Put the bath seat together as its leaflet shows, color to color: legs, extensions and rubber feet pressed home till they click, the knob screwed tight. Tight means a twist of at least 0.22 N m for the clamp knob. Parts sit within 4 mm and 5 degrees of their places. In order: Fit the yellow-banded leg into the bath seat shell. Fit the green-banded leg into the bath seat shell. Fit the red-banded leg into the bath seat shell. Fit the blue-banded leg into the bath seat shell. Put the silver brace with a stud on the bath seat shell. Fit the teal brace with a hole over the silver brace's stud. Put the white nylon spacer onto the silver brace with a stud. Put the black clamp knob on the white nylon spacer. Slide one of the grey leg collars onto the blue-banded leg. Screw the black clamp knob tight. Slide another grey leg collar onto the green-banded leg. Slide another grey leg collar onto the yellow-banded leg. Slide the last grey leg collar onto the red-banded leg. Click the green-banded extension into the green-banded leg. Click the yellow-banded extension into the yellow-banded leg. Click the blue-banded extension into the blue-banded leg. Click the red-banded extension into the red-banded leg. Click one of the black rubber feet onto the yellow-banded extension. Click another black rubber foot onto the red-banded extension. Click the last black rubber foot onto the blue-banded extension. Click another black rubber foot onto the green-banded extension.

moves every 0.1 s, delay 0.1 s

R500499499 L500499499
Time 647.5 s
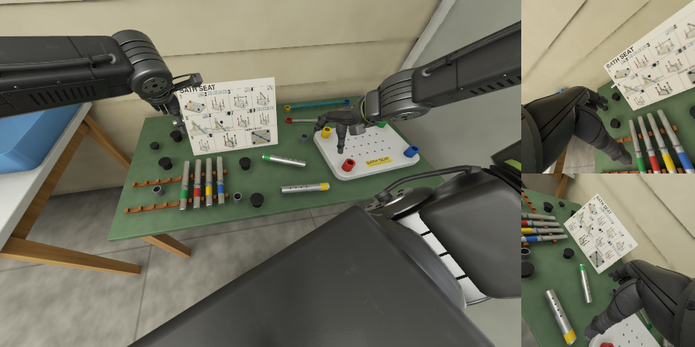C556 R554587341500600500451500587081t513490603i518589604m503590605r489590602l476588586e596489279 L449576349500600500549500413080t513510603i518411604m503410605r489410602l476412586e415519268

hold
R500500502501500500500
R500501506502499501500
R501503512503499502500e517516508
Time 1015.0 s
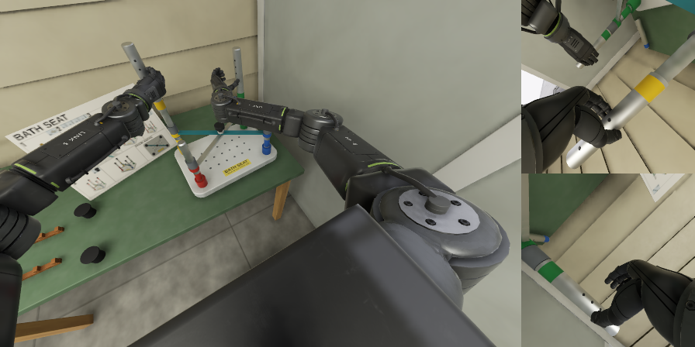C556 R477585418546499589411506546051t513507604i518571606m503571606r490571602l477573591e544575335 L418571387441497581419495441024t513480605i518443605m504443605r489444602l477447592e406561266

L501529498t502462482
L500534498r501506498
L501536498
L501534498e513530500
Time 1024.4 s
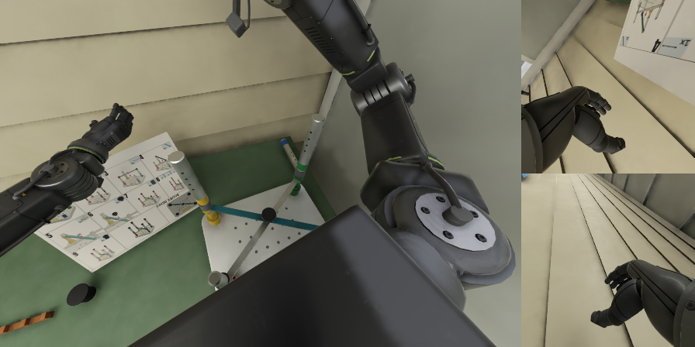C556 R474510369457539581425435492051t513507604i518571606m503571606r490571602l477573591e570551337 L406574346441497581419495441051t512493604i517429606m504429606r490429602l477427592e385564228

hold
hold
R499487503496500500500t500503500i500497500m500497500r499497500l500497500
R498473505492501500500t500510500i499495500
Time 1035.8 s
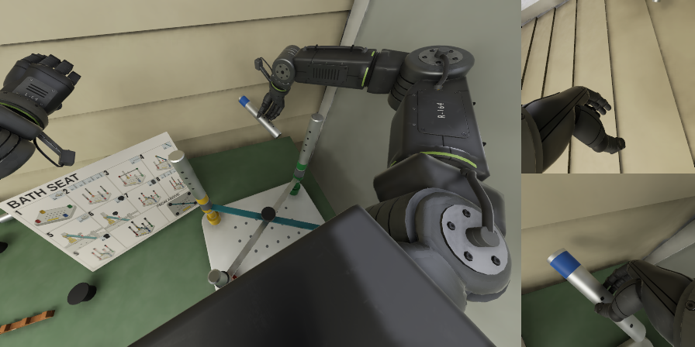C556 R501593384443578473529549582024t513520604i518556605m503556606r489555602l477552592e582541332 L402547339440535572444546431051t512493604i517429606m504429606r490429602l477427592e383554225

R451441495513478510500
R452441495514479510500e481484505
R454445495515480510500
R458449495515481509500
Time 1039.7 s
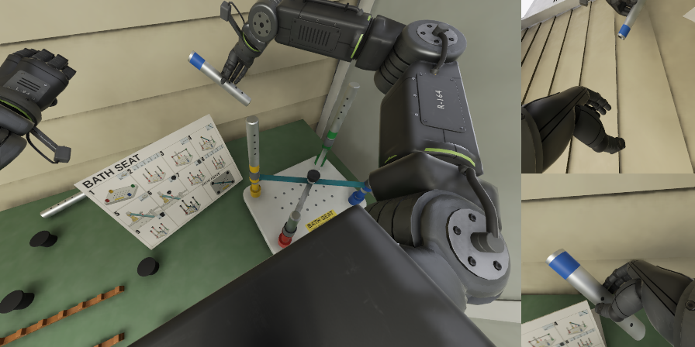C556 R478566382440575472489527596024t513520604i518556605m504556606r490555602l477552592e571534334 L401546339441536572444546431051t512493604i517429606m504429606r490429602l477427592e380553224

B520547487
B523555485
B525559483
Rt502529489r500495498 B526560483
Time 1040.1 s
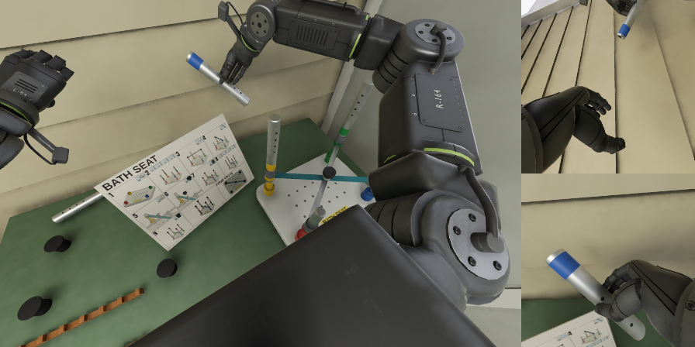C556 R478566382441576473489526596024t513520604i518556605m504556606r490555602l477552592e571534334 L401547339441536572445547431051t512493604i517429606m504429606r490429602l477427592e380553225

B525558484
B523552485
B519544487
B515534490
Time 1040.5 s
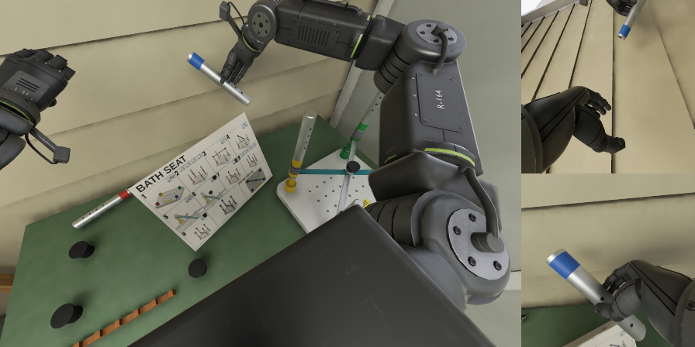C556 R479566382441576473489526596024t513520604i518556605m504556606r490555602l477552592e575534335 L402547339441536572445547431051t512493604i517429606m504429606r490429602l477427592e384553225

B509522494
hold
hold
hold
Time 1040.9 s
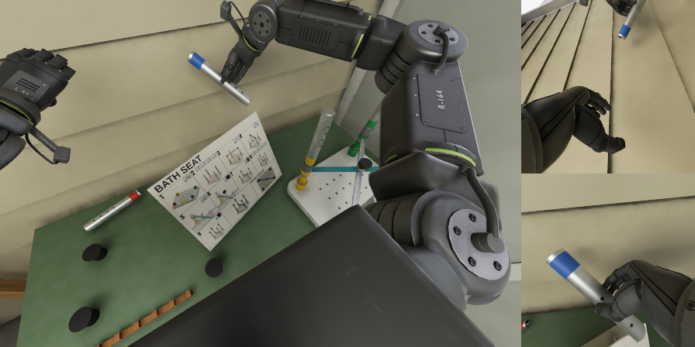C556 R479566382441576473489526596024t513520604i518556605m504556606r490555602l477552592e576534335 L403547339441536572444547431051t512493604i517429606m504429606r490429602l477427592e384553225

hold
hold
hold
hold
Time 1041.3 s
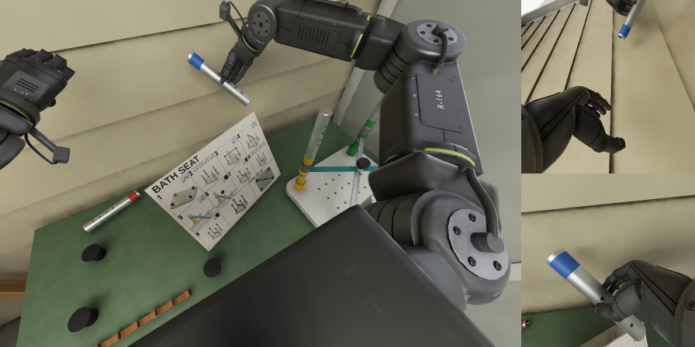C556 R478566382440575472489527596024t513520604i518556605m504556606r490555602l477552592e574534335 L402547339441536572444547431051t512493604i517429606m504429606r490429602l477427592e383553224

hold
hold
L501499499
hold
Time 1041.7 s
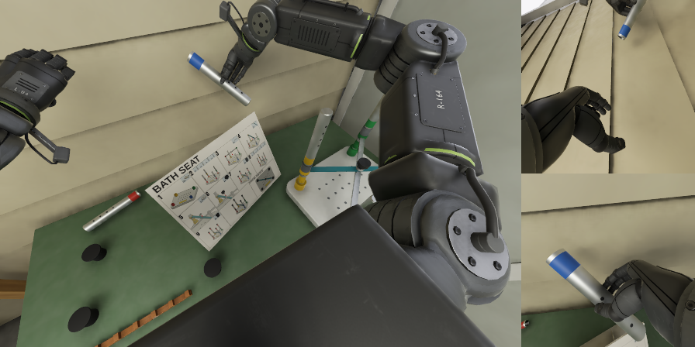C556 R479566382440575473489526596024t513520604i518556605m504556606r490555602l477552592e574534335 L402547339441536572444547431051t512493604i517429606m504429606r490429602l477427592e383553224

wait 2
L499503498499497497500t500497500i500502500m500503500r499503500l500503500
L497507497498494493500t500494500m500502499
L492517495497490488500t501482498i500508499m500505499
L488526493496487485500t500499500i500500499m500501500
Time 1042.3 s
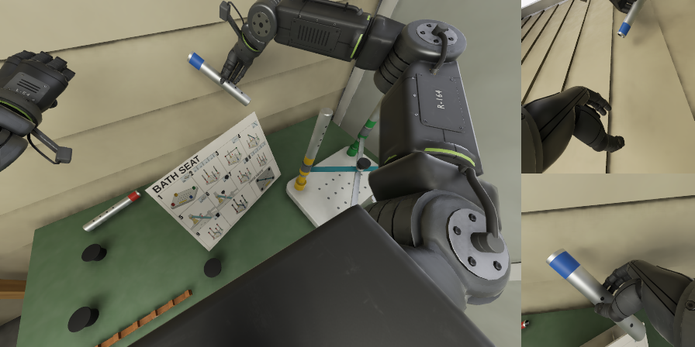C556 R479566382440575473489526596024t513520604i518556605m504556606r490555602l477552592e574534335 L401549339440540569450549428042t513486604i517432605m504431605r489432603l477430592e383554225

L484535491495485483500i500501500
L481540490494484482500i500498500
L479544489494484481500
L479546488494483481500
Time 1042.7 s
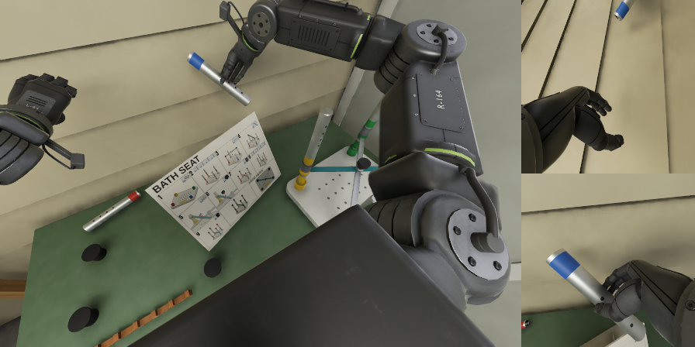C556 R479566382440575473489526596024t513520604i518556605m504556606r490555602l477552592e574534335 L396561336439556556472552419044t512489604i517432605m504432605r489432603l477430592e383559225

L478548488494483481500e502514498
Rt503529489 L478549488494483482500e502513498
L477550488494484482500e502513497
L477551488495484482500e502513497
